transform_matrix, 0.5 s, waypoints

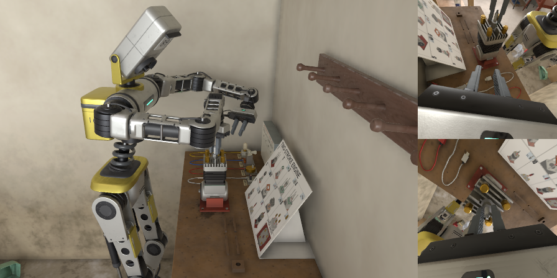R 351 74 240, 0 0 -100, 88 -47 0, 19. L 423 269 249, -27 -72 -64, -94 35 0, 28. Base. Camera 522 -1214 830, -14 91 -38, 99 15 1
right matrix: 0.467 0.884 -0.002 0.351 0.884 -0.467 -0.004 0.074 -0.005 0.000 -1.000 0.240; gripper: 0.019
left matrix: -0.225 -0.936 -0.270 0.423 -0.596 0.351 -0.722 0.269 0.771 -0.002 -0.637 0.249; gripper: 0.028
base: 0.000 0.000 0.000

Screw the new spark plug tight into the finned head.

right matrix: -0.640 0.768 0.004 0.351 0.768 0.640 -0.002 0.074 -0.004 0.001 -1.000 0.241
left matrix: -0.225 -0.936 -0.270 0.424 -0.596 0.351 -0.722 0.268 0.771 -0.002 -0.637 0.250
